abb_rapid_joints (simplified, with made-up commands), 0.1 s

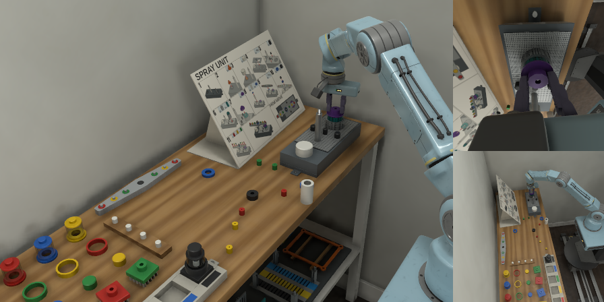R joints 30 52 -16 65 -8 75 12, 570 -404 109, 0 -1 -100, -98 -19 0, 28. Torso joints 481. Base. Camera -19 835 807, 53 -66 -53, -79 -61 -4
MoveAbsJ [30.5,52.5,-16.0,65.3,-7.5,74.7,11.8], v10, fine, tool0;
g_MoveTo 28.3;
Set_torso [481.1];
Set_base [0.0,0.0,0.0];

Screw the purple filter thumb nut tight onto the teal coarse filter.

MoveAbsJ [27.7,54.0,-23.7,63.7,-1.9,77.3,35.8], v400, fine, tool0;
g_MoveTo 0.0;
Set_base [0.0,-0.1,0.0];
